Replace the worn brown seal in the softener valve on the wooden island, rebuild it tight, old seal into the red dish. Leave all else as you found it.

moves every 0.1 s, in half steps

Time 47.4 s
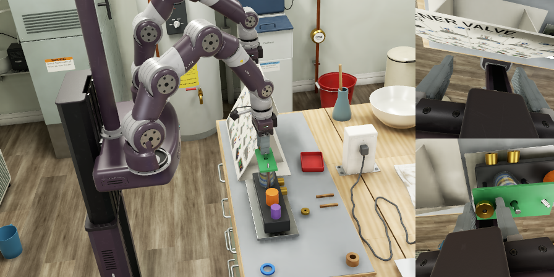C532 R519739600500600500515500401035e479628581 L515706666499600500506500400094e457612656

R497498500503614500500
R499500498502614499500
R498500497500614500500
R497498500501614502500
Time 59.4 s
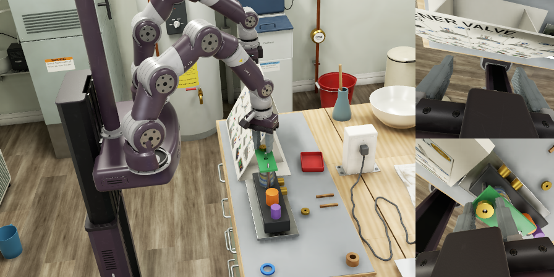C532 R519738600500600500583500444034e478628580 L515706666499600500506500400094e457613656

R497498500501612502500
R499498498501614502500
R498500497501614502500
R499500498500614500500
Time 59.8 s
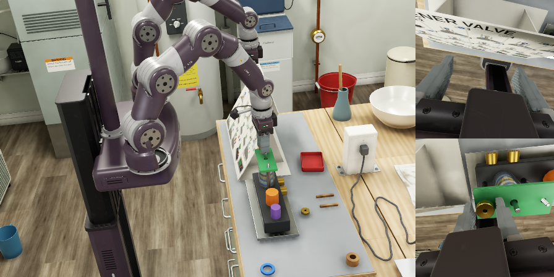C532 R519738600500600500515500401034e478628580 L515706666499600500506500400094e457613656

R499498498500614500500
R497498500502614499500
R497498500502614499500
R497498500501612502500
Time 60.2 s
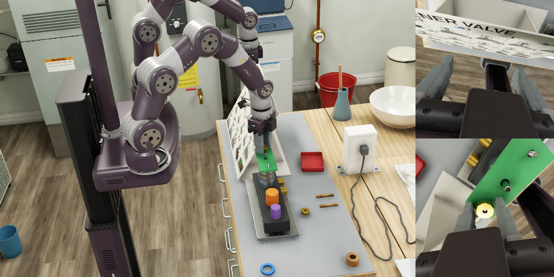C532 R519738600500600500429500429034e478628580 L515706666499600500506500400094e457613656

R499498498501614502500
R499498498500614500500
R499498498500614500500
R496498498502614499500
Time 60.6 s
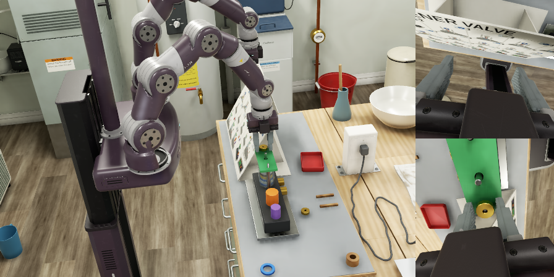C532 R519738600500600500400500504034e478628580 L515706666499600500506500400094e457613656

R496498498502608499500
R499498498500570500500
R499498498500530500488
R499500498500504500500
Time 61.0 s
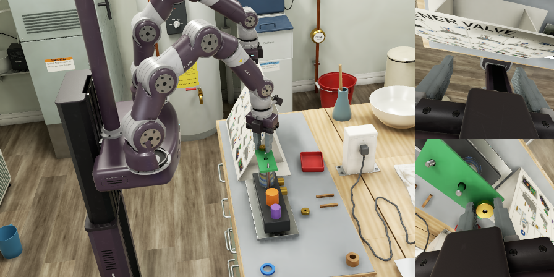C532 R519738600500600500416500555026e478628580 L515706666499600500506500400094e457613656

R497500500500488500500
R497500500500448500500
R497500500500408500496
R497500500499388498500
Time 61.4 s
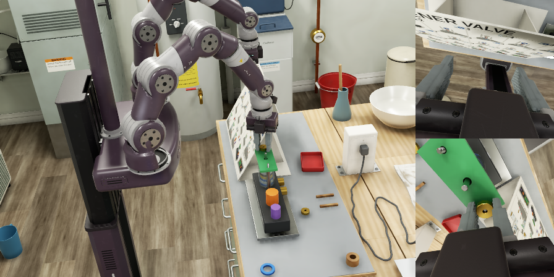C532 R519738600500600500403500523026e478628580 L515706666499600500506500400094e457613656

R497500500499386498500
R497498500500384500500
R497498500500384500500
R497498500499384498500
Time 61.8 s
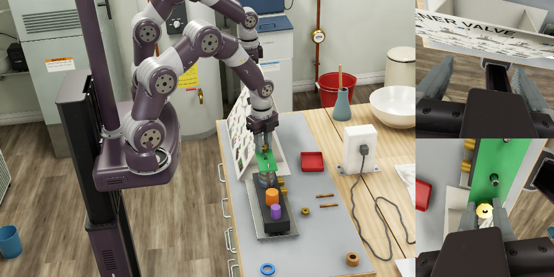C532 R519738600500600500418500442026e478628580 L515706666499600500506500400094e457613656

R497500500499386498500
R497498500500386500500
R497498500500386500500
R497498500499386498500
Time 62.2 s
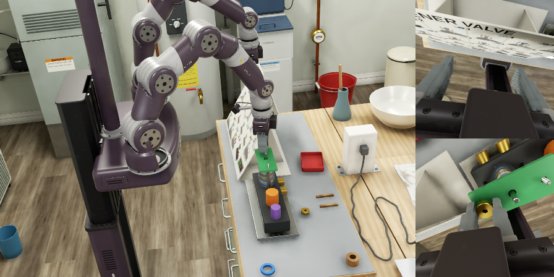C532 R519738600500600500487500401026e478628580 L515706666499600500506500400094e457613656

R497498500499384498500
R497498500499384498500
R497498500499386498500
R497498500499386498500
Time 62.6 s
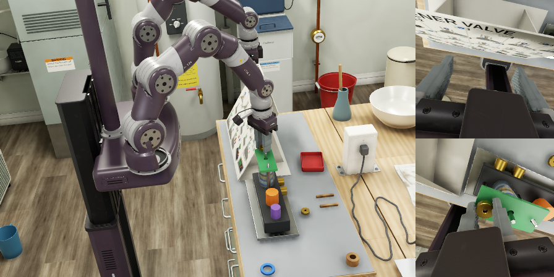C532 R519738600500600500565500424026e478628580 L515706666499600500506500400094e457613656

R497498500499384498500
R497498500499384498500
R497498500499386498500
R497498500499386498500
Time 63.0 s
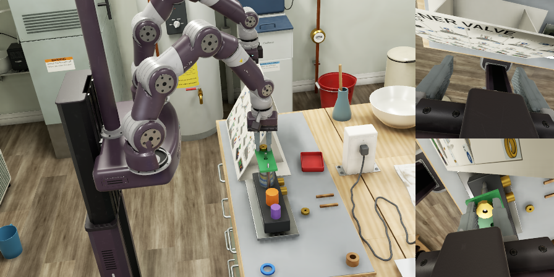C532 R519738600500600500600500497026e478628580 L515706666499600500506500400094e457613656

R497498500499384498500
R497498500500386497500
R497498500500386497500
R497498500499386498500
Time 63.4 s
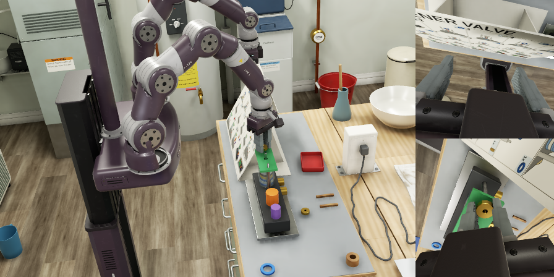C532 R519738600500600500568500573026e478628580 L515706666499600500506500400094e457613656

R497498500499386498500
R497498500500386500500
R497498500500392500500
R497498500502430499500
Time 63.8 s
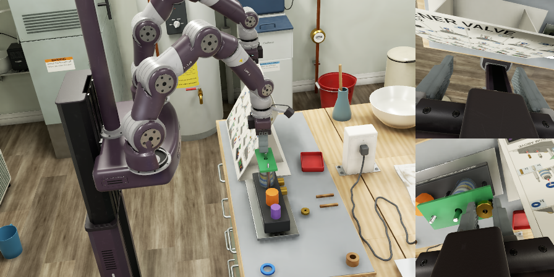C532 R519738600500600500494500600026e478628580 L515706666499600500506500400094e457613656

Re510496503
R497500500500496500500
hold
hold
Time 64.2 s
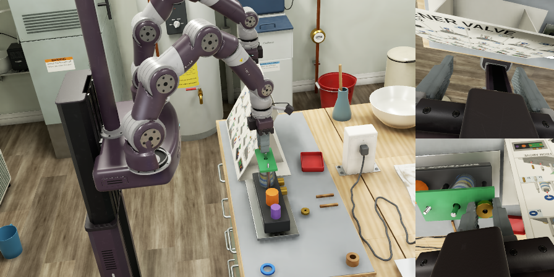C532 R519738600500600500482500598026e478627580 L515706666499600500506500400094e457613656

R497498500500506500510
R498498497500516500509
R499498498500550500500
R499498498500584500500
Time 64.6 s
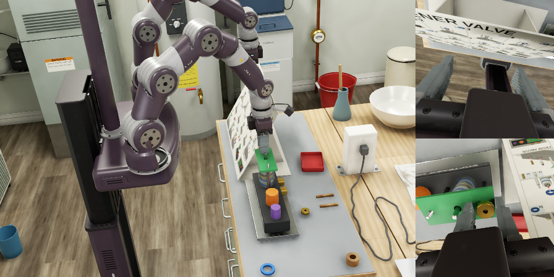C532 R519738600500600500499500600035e478627580 L515706666499600500506500400094e457613656

R499498498500602500500
R498498497501606502500
R497498500503606500500
R497498500500606500500
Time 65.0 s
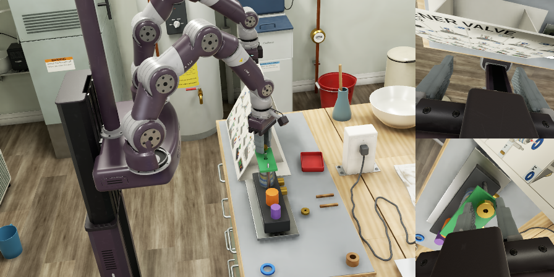C532 R519738600500600500560500580035e478627580 L515706666499600500506500400094e457613656

R499498498500606500500
R499498498500606500500
R499498498500606500500
R497498500501606502500
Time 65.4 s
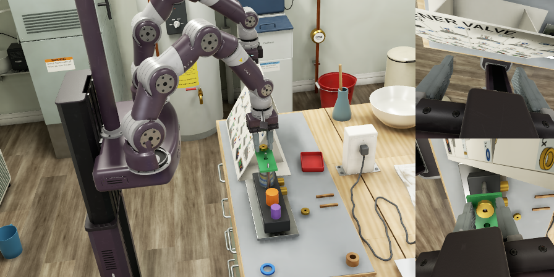C532 R519738600501600500600499505035e478627580 L515706666499600500506500400094e457613656

R497498500501606502500
R498498497501606502500
R498500497500606500500
R497500500500606500500
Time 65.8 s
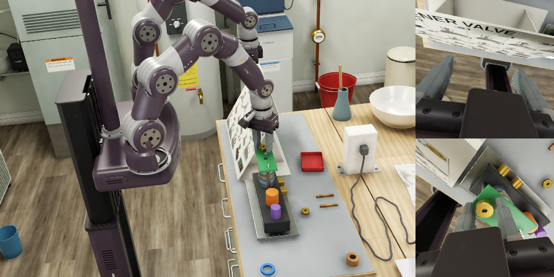C532 R519738600500600500581500441035e478627580 L515706666499600500506500400094e457613656

R497498500500606500500
R499498498501606502500
R499498498501606502500
R499498498500606500500
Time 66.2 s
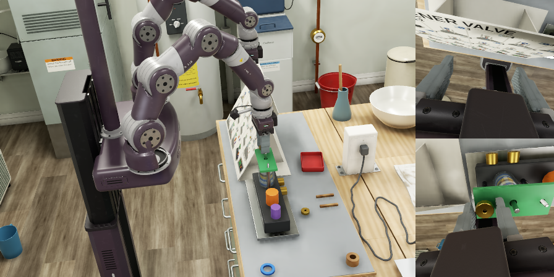C532 R519738600500600500507500400035e478628580 L515706666499600500506500400094e457613656

R497498500502604499500
R497498500502604499500
R496498498501606502500
R498500497501606502500
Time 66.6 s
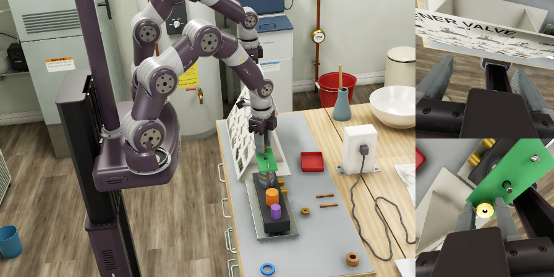C532 R519738600500600500436500423035e478627580 L515706666499600500506500400094e457613656

R499500498500608500500
R499498498500600500500
R497498500500566500500
R497498500502528499485
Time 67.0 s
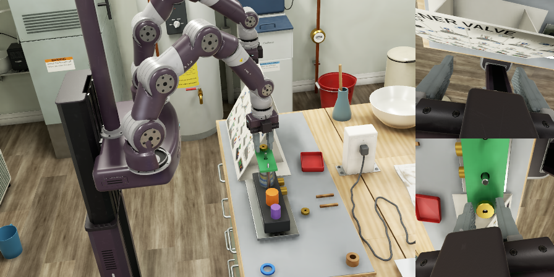C532 R519738600500600500402500479035e478628580 L515706666499600500506500400094e457613656

R497498500502504499500
R498498497500486500500
R498498497500448500500
R498498497500412500500
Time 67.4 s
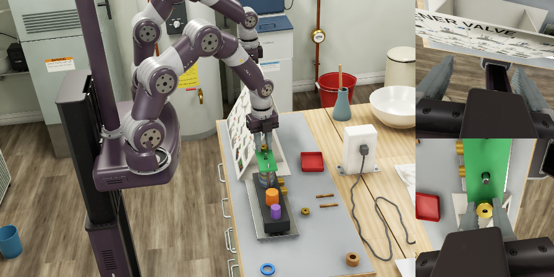C532 R519738600500600500406500467025e478627580 L515706666499600500506500400094e457613656

R498498497499394498492
R498498497499388498500
R498498497499388498500
R498498497499388498500
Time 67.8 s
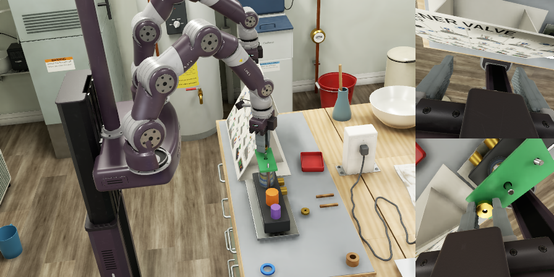C532 R519738600500600500457500410025e478627580 L515706666499600500506500400094e457613656

R498498497499388498500
R498498497499388498500
R499498498499390498500
R499498498499390498500
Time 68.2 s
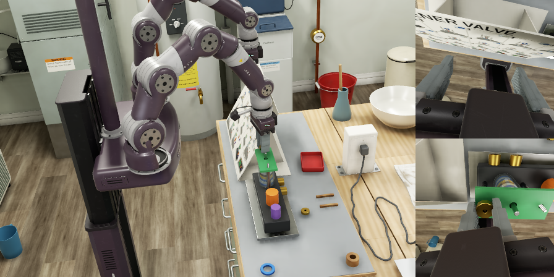C532 R519738600500600500527500404025e478628580 L515706666499600500506500400094e457613656

R499498498499388498500
R499498498499388498500
R499498498500388497500
R499498498500390497500
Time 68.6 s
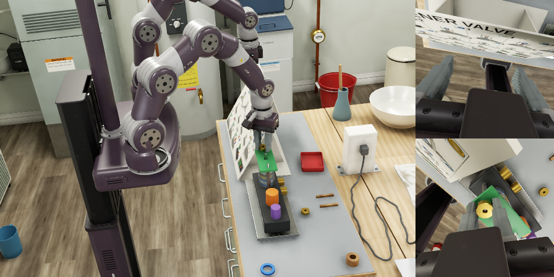C532 R519738600499600500588501453025e478628580 L515706666499600500506500400094e457613656

R499498498500390497500
R499498498500388497500
R499498498500388497500
R499498498500388497500
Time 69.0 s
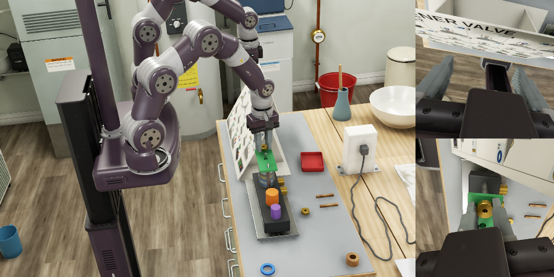C532 R519738600499600500591501542025e478628580 L515706666499600500506500400094e457613656

R496496498500390497500
R496496498500396497500
R499496498500434497500
R499498498500476500500
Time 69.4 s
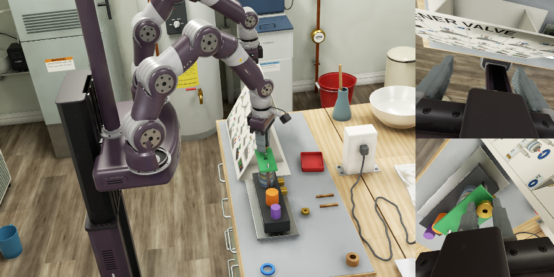C532 R519737600500600500544500590025e477627580 L515706666499600500506500400094e457613656

R499498498500496500500
hold
R497494500
R496482498
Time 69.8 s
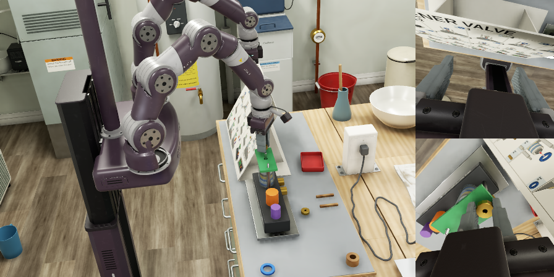C532 R519737600500600500543500591025e477627580 L515706666499600500506500400094e457613656

R500468497500504500500
R516460498500522500500
R534462499500544500500
R556476500501566502500
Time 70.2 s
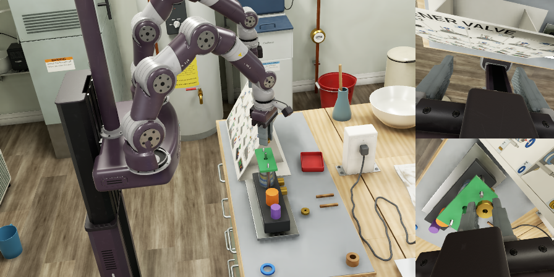C532 R521731600500600500552500585025e476625578 L515706666499600500506500400094e457613656

R570494499501584502500
R573508499500592500500
R567518498499590498500
R557542498499578498500
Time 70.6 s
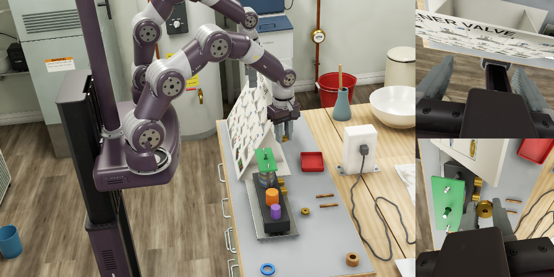C532 R536730600499600500591501540025e486633579 L515706666499600500506500400094e457613656

R547566499500560497500
R532594498502534499500
R517610499
R506618498500502497500
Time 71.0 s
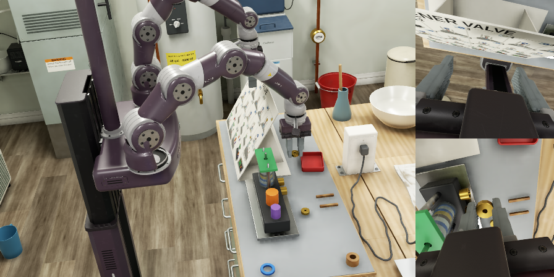C532 R545749600499600500600501505025e495647581 L515706666499600500506500400094e457613656

R499616498
R496604498e529570511 Le503504500
R496586498
R497560500
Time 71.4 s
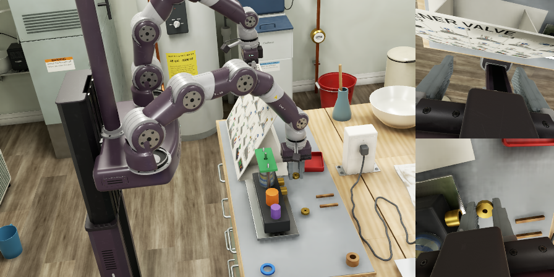C532 R546771600499600500600501504025e501663583 L515706666499600500506500400094e457613656

R497538500
R497524500
R496518498
R497510500
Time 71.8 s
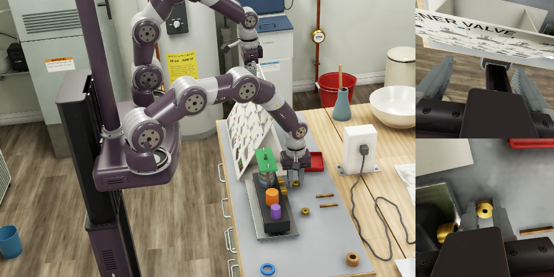C532 R545778600500600500600500505025e502668584 L515706666499600500506500400094e457613656

hold
hold
R499498498
hold
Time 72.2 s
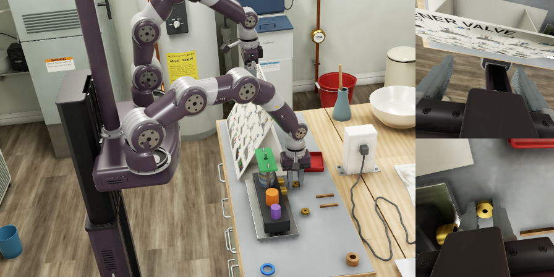C532 R545778600500600500600500505025e502668584 L515706666499600500506500400094e457613656

hold
hold
R497498500500500500514
hold
hold
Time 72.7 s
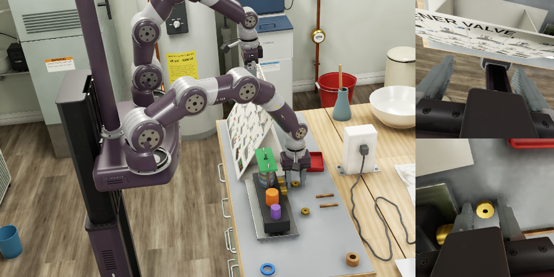C532 R545778600500600500600500505039e502668584 L515706666499600500506500400094e457613656

hold
R499492498
R499476498
R499450498
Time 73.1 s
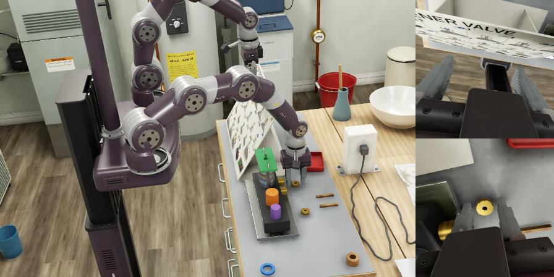C532 R546775600500600500600500505039e502666584 L515706666499600500506500400094e457613656

R497414500
R497386500
R496372498
R492370496
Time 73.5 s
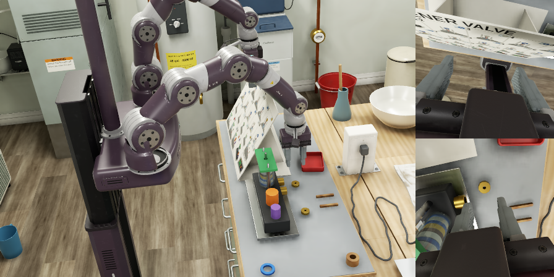C532 R545752600501600500600499505039e497650582 L515706666499600500506500400094e457613656

R484370492
R465384484501500502516
R433412469
R404444455498500501529
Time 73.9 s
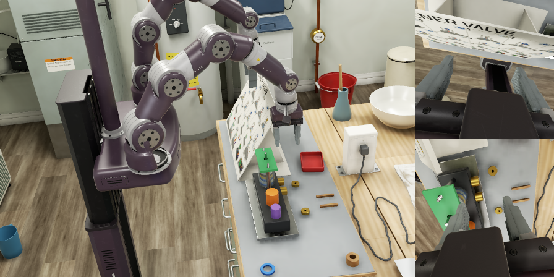C532 R536731596501600501600499505069e486631577 L515706666499600500506500400094e457613656

R389478449
R402510455
R442544472
R479562489
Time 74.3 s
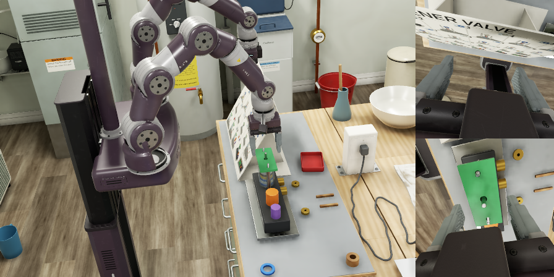C532 R519735588501600500600499505070e477623573 L515706666499600500506500400094e457613656

R496556498
R497534500
R496512498
hold
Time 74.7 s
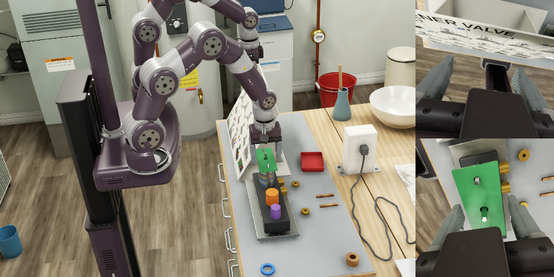C532 R520741589500600500600500505070e481628575 L515706666499600500506500400094e457613656

hold
hold
R500498500500500500480
hold
